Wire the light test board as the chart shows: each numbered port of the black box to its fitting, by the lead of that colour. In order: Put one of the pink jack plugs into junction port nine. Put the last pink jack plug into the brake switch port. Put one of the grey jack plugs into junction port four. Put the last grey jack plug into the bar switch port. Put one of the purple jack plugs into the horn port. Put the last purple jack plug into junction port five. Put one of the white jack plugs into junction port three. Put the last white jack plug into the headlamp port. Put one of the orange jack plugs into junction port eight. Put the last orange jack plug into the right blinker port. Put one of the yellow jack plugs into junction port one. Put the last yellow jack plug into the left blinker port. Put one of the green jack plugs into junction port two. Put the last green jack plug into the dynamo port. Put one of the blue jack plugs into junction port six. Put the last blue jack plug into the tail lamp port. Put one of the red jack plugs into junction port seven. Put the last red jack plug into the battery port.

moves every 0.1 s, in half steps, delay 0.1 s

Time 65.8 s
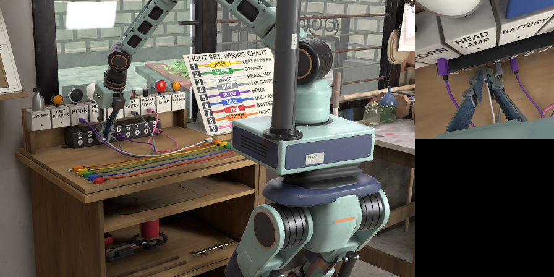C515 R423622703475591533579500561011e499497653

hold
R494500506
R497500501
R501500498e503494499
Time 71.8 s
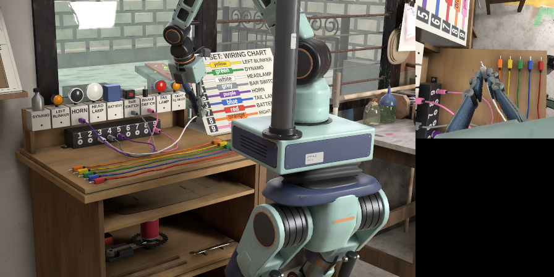C515 R495602714522591536584501446011e518476642

R408484472501450498500
R407492469500448500500
R407494469500448500500
R407494469499448502500
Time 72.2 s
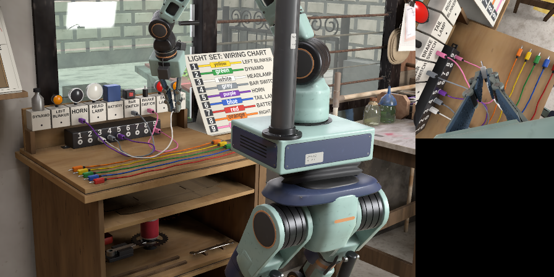C515 R475599707508591542598500481011e519474638

R407496469499448502500
R409494470499448502500
R406494471500448500500
R407494469500446500500
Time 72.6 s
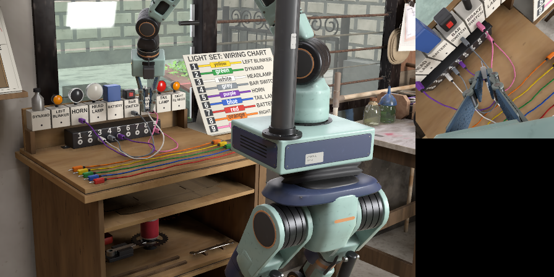C515 R455597701492591541598500520011e518474638

R407500474499448502500
R407506482499452502500e485522537
R414520497499460502500e476532544
R433534517499476502500e468540544
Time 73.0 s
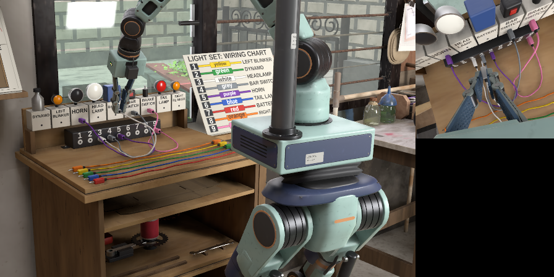C515 R435598696478591535584500554011e515478643

R452540528499488502500e468542537
R470536530e474536527
R486524523e484524516
R494510511e492510506
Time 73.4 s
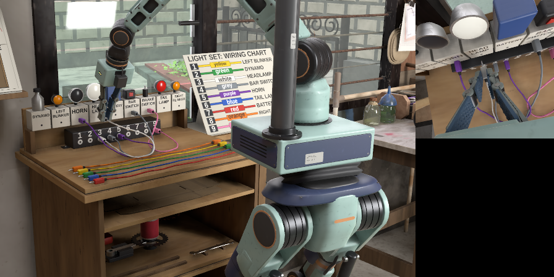C515 R425606702475591532579500561011e507488652

Re497502501
hold
hold
R498498506502500501500
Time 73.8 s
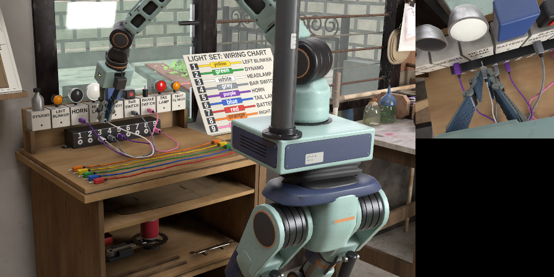C515 R425607702474591533579500561011e507488652

R496496511
R493496514
R491498514
R489500513
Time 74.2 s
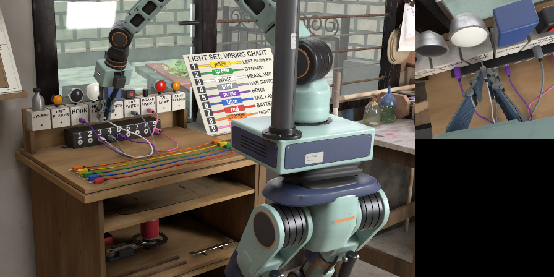C515 R424606704474591533579500561011e507489653

R488500515
R486498516
R484498520
R484498520
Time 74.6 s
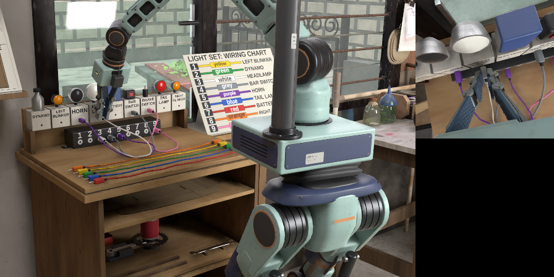C515 R422606706475591533579500561011e506491655

R484498520
hold
hold
R494498506
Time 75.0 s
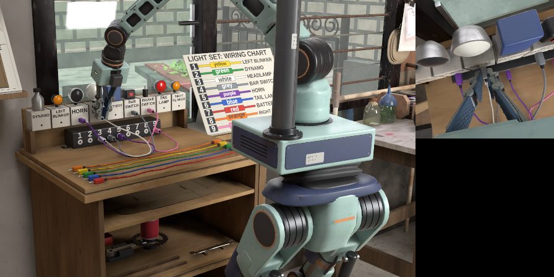C515 R422606707475591532579500561011e505492656

R497500501
R501498498
R501498496
hold
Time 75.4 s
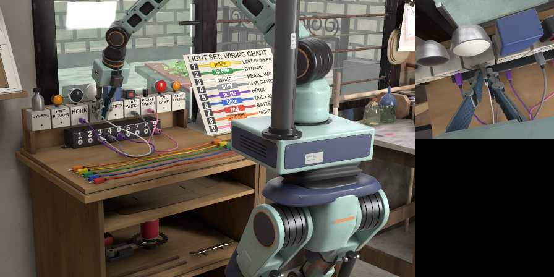C515 R422606707474591533579500561011e506491655

hold
R500498500
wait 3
R501500498500500500510
R501500498500500500507
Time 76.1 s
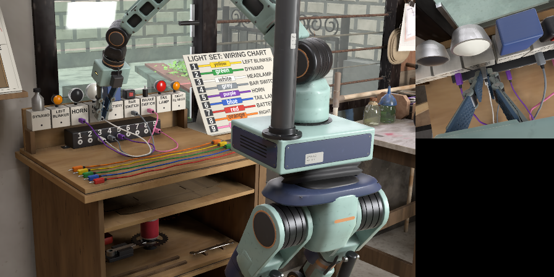C515 R422606707474591533579500561011e506491655

hold
hold
R506492494
R518474479
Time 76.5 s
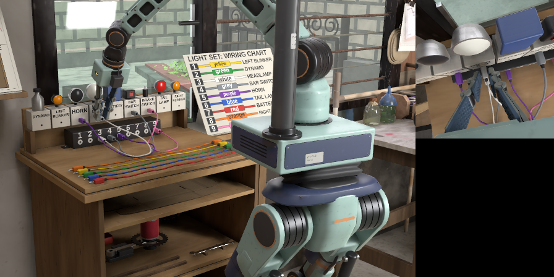C515 R422606707474591533579500561019e506491655

R537460468502508501500
R564462469500524500500
R583474481498540499500
R591490496498552499500
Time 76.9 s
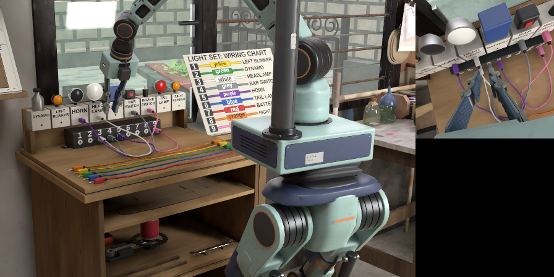C515 R435598701479590537588501547019e512480645

R589502506501556498500
R592506509499558497500
R592504509499560497500
R592504509499558497500
